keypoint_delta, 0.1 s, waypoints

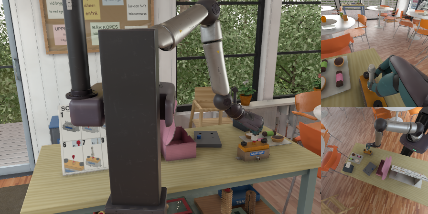R 405 463 1165, 26 83 50, 91 -3 -42, 1, tips 16 35 125, 16 58 126, 7 45 63, -10 43 56, -22 42 51. Base. Camera 589, -1 28 96, 100 2 0

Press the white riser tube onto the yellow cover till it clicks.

R500500500504498499496499503t501515495i503485495m500500500r500500500l500500500 B500500500
